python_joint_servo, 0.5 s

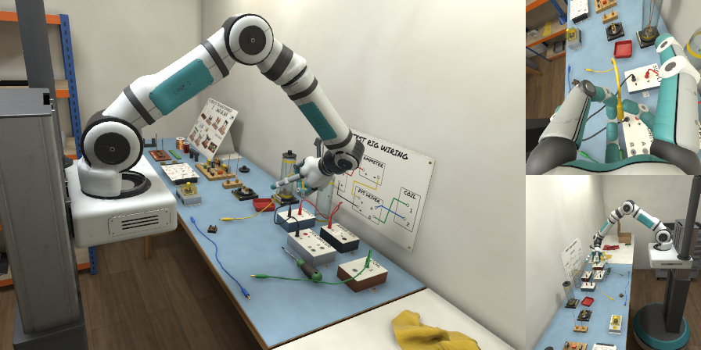R joints 11 46 92 53 70 28, 622 88 218, -5 77 -63, 31 -59 -75, 5, tips 0 -2 131, 89 -29 145, 13 16 130, -7 5 131, -89 -29 145. Torso joints 784. Base. Camera -39 -802 665, 47 80 -36, 87 -48 7
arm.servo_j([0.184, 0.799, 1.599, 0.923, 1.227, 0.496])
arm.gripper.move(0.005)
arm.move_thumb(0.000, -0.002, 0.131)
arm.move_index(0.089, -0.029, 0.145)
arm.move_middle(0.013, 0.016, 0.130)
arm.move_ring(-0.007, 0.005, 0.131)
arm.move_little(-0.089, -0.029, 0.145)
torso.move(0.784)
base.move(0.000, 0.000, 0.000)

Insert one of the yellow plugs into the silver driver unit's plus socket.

arm.servo_j([0.195, 1.143, 1.337, 1.045, 1.279, 0.428])
arm.gripper.move(0.000)
arm.move_thumb(0.000, 0.009, 0.120)
arm.move_index(0.090, -0.029, 0.145)
arm.move_middle(0.006, 0.009, 0.124)
arm.move_ring(0.002, -0.003, 0.122)
